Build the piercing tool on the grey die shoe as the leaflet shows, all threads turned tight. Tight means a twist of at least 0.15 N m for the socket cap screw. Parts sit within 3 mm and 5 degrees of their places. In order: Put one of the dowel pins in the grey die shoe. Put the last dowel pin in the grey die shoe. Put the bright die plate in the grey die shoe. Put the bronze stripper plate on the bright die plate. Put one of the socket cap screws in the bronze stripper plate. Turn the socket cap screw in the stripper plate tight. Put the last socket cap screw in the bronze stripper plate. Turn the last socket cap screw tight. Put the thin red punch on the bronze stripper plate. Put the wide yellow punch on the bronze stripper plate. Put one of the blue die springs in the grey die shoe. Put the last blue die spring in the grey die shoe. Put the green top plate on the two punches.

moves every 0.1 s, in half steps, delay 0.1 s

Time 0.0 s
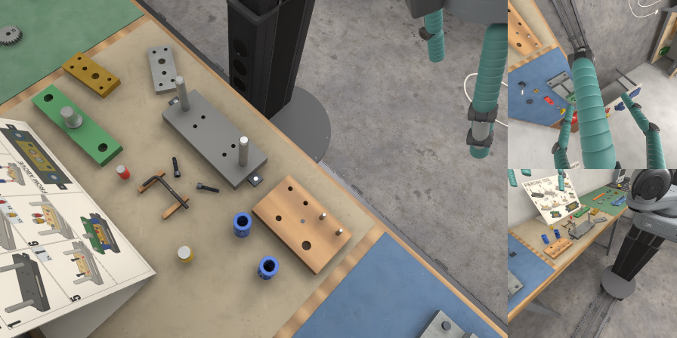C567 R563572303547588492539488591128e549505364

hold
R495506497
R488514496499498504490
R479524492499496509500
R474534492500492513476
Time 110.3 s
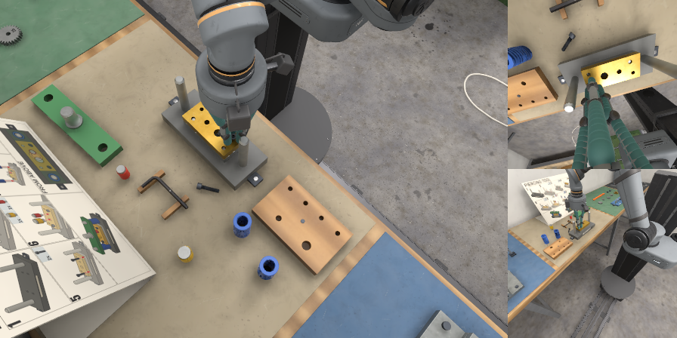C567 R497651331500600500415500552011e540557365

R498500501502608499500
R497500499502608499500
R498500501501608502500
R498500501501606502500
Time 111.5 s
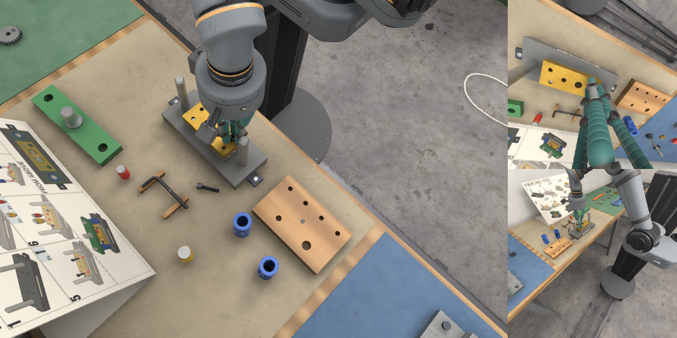C567 R497651331500600500599500516011e541559365

R498500501500606500500
R497500499501608502500
R497500499503608501500
R497500499502598499500
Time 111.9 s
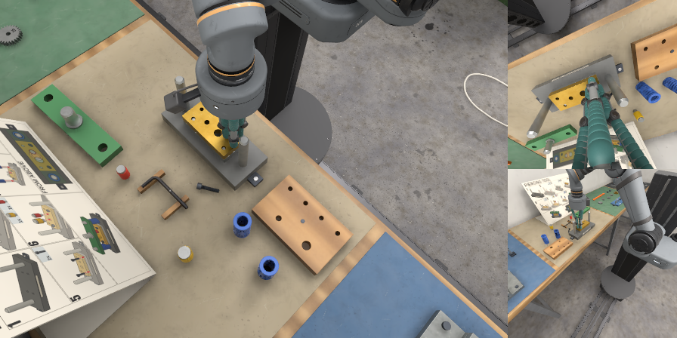C567 R497651331500600500579500439011e541561365

R497500499500562500500
hold
hold
hold
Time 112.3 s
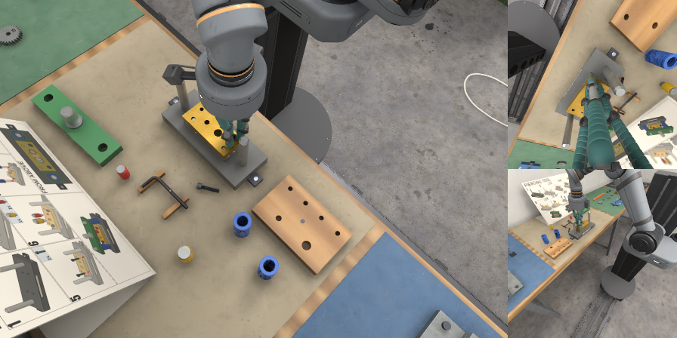C567 R497651331500600500551500414011e541562365

R497500499500504500510
R497498499500506500507
R498498501500496500500
R502498499500480500500
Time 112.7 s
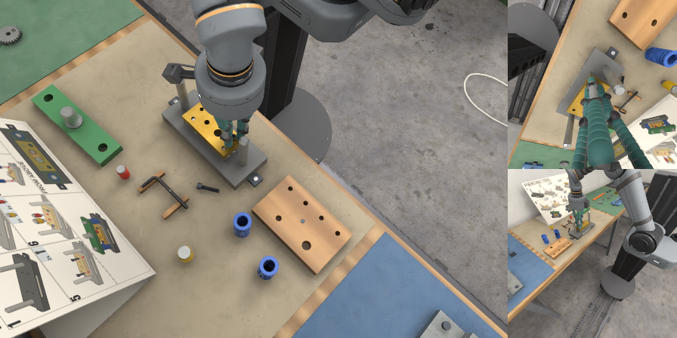C567 R497651331500600500549500413019e541561365

R502500499498444501500
R500500500498410501500
R500500500500394500500
R502500499500392500500
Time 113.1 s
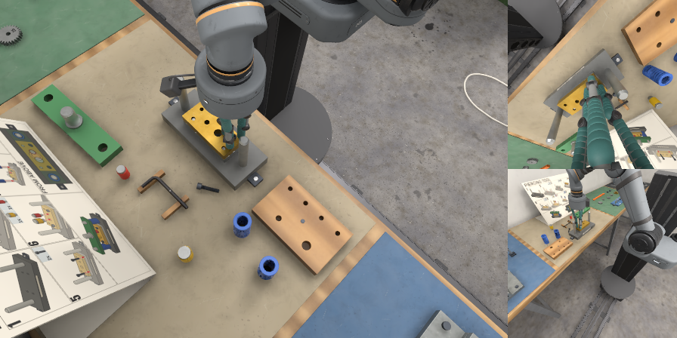C567 R497651331500600500585500447019e541560365

R500500500500392500500
R500500500500392500500
R500500500500392500500
R500500500499390498500
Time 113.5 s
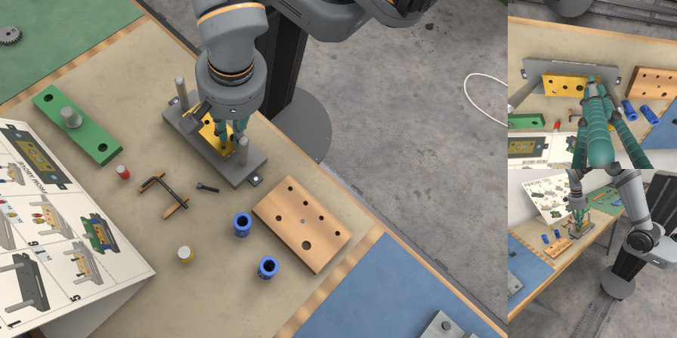C567 R497651331500600500597500525019e541559365

R500500500499390498500e500500500
R500500500498392501500
R500500500498392501500
R500500500500392500500
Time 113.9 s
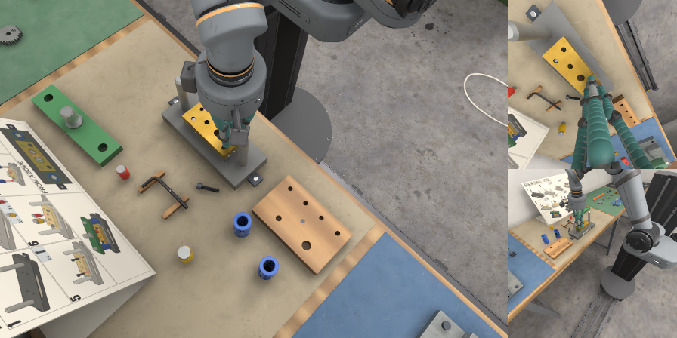C567 R497651331499600500547500588019e541558365

R500500500500392500500
R500500500499392498500
R500500500499392498500
R500500500500392500500
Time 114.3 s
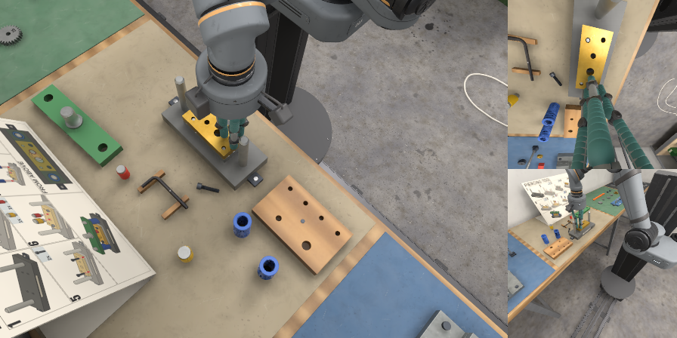C567 R497651331500600500468500595019e540557365

R500500500500392500500
R500500500500392500500
R500500500500392500500
R500500500500390500500
